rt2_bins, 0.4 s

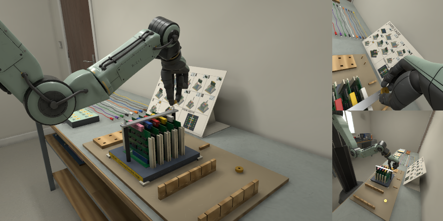R 684 130 211, 3 2 -100, 75 66 4, 15, tips 19 34 149, 31 67 150, 8 70 150, -14 51 68. Base. Camera 236 -585 447, 48 82 -32, 86 -51 -4

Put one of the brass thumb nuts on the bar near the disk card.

0 128 129 126 128 128 128 253 128 128 128 128 128 128 128 128 128 128 128 128 128 128 128
